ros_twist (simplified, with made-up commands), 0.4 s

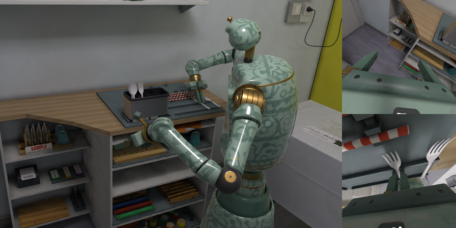R 285 -356 32, -36 46 -81, -80 -60 0, 8. L 535 298 93, 71 -41 -57, -49 -87 1, 110. Base. Camera 228 1472 782, 11 -90 -42, -99 -15 7

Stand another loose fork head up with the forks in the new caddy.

right_twist: {linear: {x: 0.020, y: 0.022, z: 0.095}, angular: {x: -0.28, y: -0.19, z: 0.01}}
right_gripper: {position: 0.006}
left_twist: {linear: {x: 0.000, y: 0.000, z: 0.000}, angular: {x: 0.00, y: 0.00, z: 0.00}}
left_gripper: {position: 0.110}
cmd_vel: {linear: {x: 0.000, y: 0.000}, angular: {z: 0.000}}
